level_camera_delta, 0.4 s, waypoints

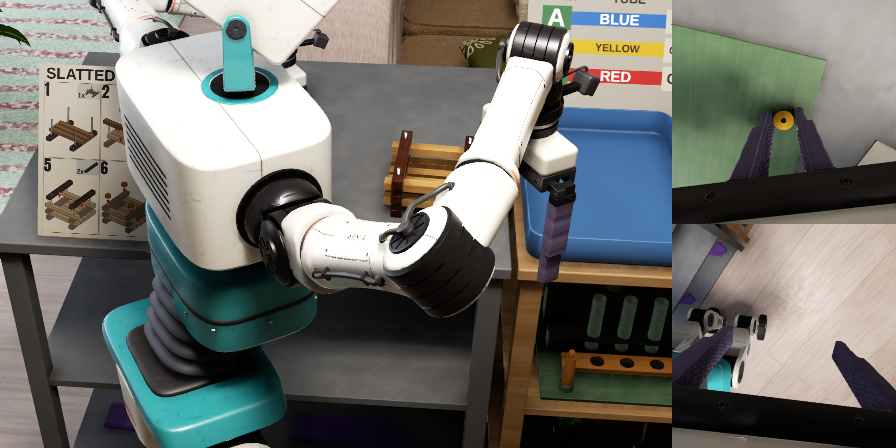R 222 846 1088, 0 100 0, 45 0 -89, 128. L -104 1187 1855, 0 100 1, 51 0 -86, 28. Base. Camera 2033, 0 60 80, 100 0 0

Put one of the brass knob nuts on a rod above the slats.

R500500500 L500491500500500500472 B500500500
